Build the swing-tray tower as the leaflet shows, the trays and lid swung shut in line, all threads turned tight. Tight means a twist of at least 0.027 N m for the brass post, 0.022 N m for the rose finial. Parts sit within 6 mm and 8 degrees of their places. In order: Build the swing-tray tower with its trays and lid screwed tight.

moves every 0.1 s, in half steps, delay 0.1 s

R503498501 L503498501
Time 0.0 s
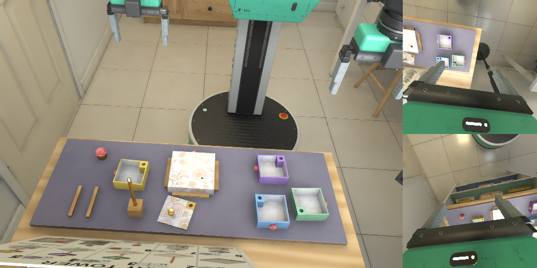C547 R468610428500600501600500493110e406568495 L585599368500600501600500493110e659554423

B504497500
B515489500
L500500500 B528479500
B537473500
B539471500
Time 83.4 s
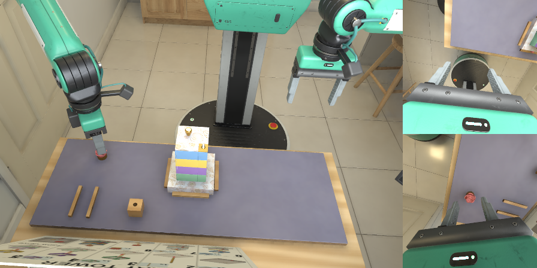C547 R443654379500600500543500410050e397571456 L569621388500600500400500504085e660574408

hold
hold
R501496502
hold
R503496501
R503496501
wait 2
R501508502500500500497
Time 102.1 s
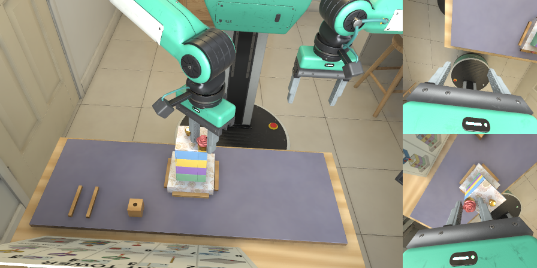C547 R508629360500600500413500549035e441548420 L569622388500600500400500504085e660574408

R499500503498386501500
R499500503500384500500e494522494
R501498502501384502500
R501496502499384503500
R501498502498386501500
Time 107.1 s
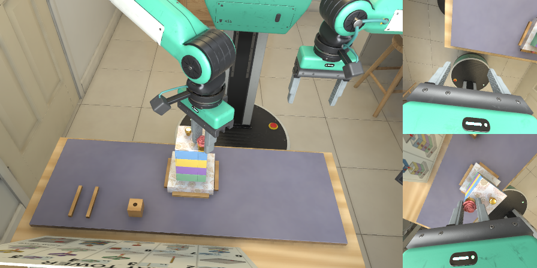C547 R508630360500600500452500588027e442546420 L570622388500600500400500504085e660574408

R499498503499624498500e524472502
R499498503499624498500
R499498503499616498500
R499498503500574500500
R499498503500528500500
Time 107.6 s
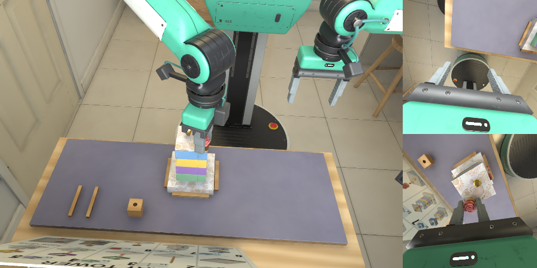C547 R508630360500600500544500590027e447539422 L570622388500600500400500504085e660574408

hold
R499498503500500500500
R499498503500500500508
hold
R501498502500492500500
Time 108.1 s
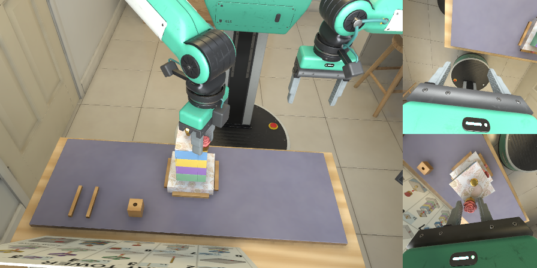C547 R508630360500600500548500587035e447538422 L569622388500600500400500504085e660574408

R501498502500456500500
R501498502500414500500
R499498503501392502500
R498500501501390502500
R501498502498388501500
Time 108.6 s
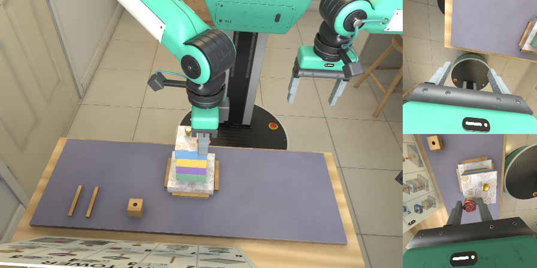C547 R508630360500600500480500598035e444544421 L569622388500600500400500504085e660574408

R499500503498388501500e487526494
R499498503500390500500
R501498502501390502500
R501498502501390502500
R499500503500388500500e494522494
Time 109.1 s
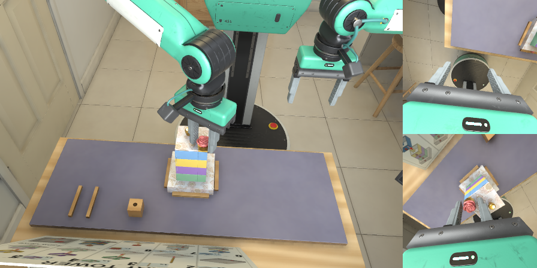C547 R508630360500600500407500536035e440550420 L569622388500600500400500504085e660574408

R499498503500388500500
R501498502498396501500
R501500502498434501500
R501498502500474500500
hold
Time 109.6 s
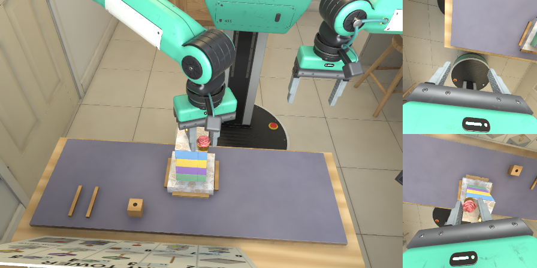C547 R508630360500600500406500467035e438554419 L569622388500600500400500504085e660574408

R501498502500502500497
R499498503500502500496
hold
R499498503500500500497
hold
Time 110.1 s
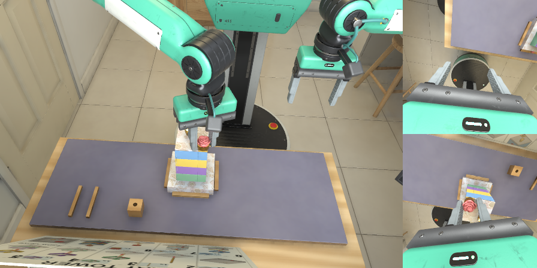C547 R508630360500600500405500468028e438554419 L569622388500600500400500504085e660574408

R501498502500500500497
hold
hold
R499498503498500501496
R499498503498500501509
hold
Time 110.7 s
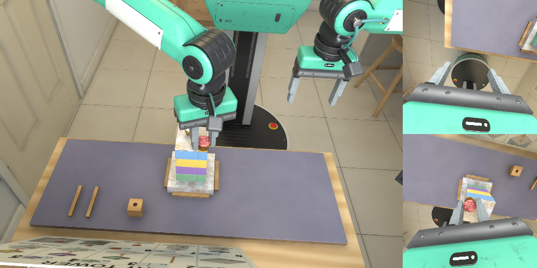C547 R508630360500600500405500467027e439554419 L569622388500600500400500504085e660574408

R498498501500500500500
hold
hold
hold
R499498503500544500500
R499498503499590498500
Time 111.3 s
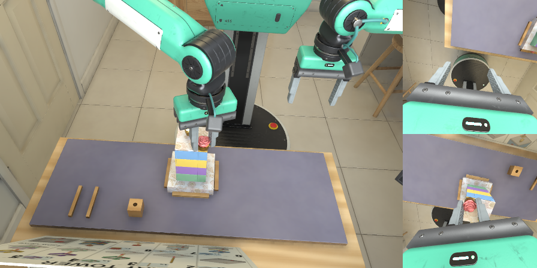C547 R508630360500600500405500470028e439554419 L569622388500600500400500504085e660574408

R499498503499610498500e513480502
R499498503500610500500
R499498503500612500500
R499498503500610500500
R499498503499612498500
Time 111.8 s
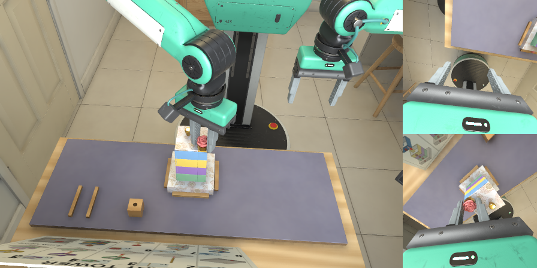C547 R508630360500600500422500563028e441549420 L570622388500600500400500504085e660574408

R499498503499612498500e518474502
R499498503499612498500
R499498503500612500500
R499498503499612498500
R499498503499604498500
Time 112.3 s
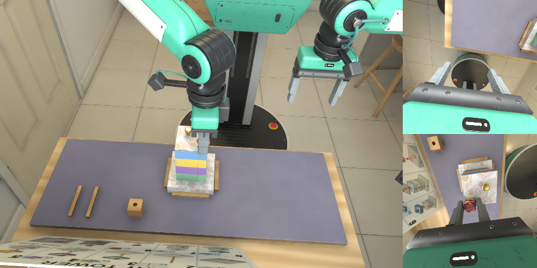C547 R508630360500600500511500599028e445542421 L569622388500600500400500504085e660574408

R499498503499566498500
R501498502502528499500
hold
hold
R499498503500500500520
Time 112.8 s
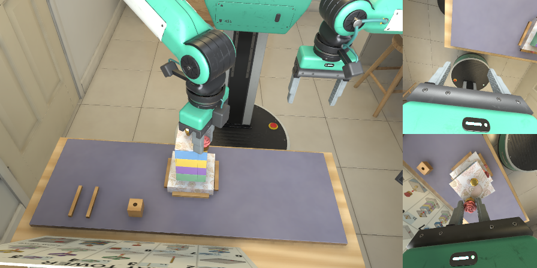C547 R508630360500600500549500587028e447539422 L569622388500600500400500504085e660574408

hold
hold
hold
R501496502498500501522
R501482502
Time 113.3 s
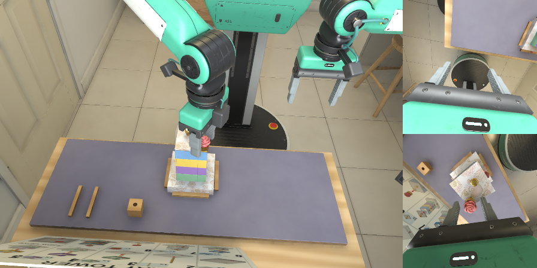C547 R508630360500600500549500587058e447539422 L569622388500600500400500504085e660574408

R499466504500498500500
R493456515500494500500
R482456534500488500500
R468456564500478500500
R455456590500468500500
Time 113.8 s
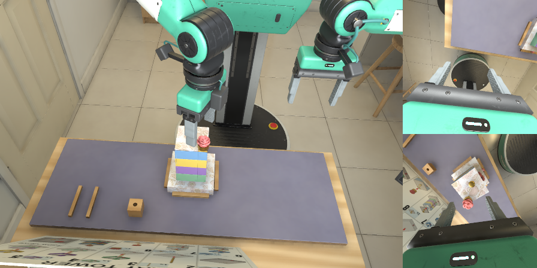C547 R504620366500600500541501591070e441533428 L570622388500600500400500504085e660574408

R451460600500464500500e426476567
R453466595502464499500e432484565
R463476575502472499500
R475486549503482501500
R490494525501492502500
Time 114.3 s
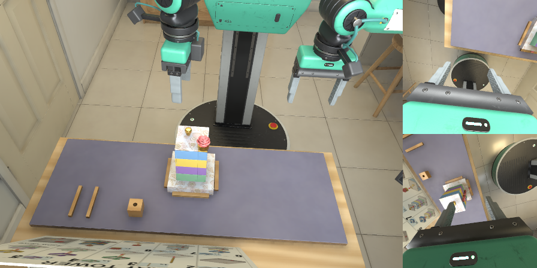C547 R495613386500600499516501599070e426529442 L569621388500600500400500504085e660574408

hold
hold
R501498502
hold
hold
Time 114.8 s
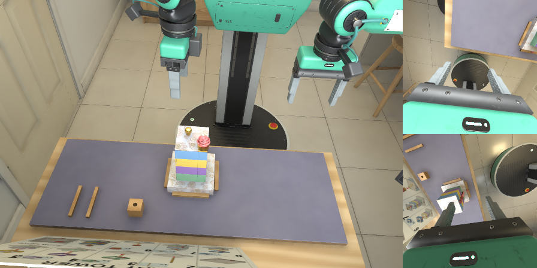C547 R494612388500600499514501599070e425529444 L569622388500600500400500504085e660574408

hold
hold
hold
hold
hold
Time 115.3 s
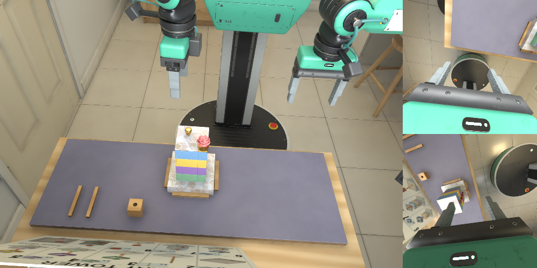C547 R494612388500600500514500599070e425529444 L569622388500600500400500504085e660574408

done
